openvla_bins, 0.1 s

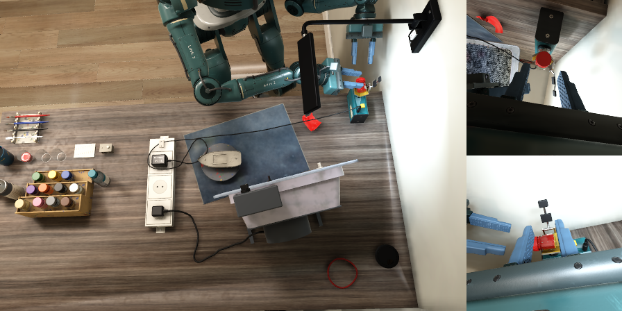R 414 -252 1230, 97 6 25, 3 95 -32, 34. L 446 -329 1283, 2 96 28, 100 0 -7, 44. Base. Camera 2039, -7 -32 -94

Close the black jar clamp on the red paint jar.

139 128 127 128 131 127 78 128 128 128 128 128 128 101 128 128 128
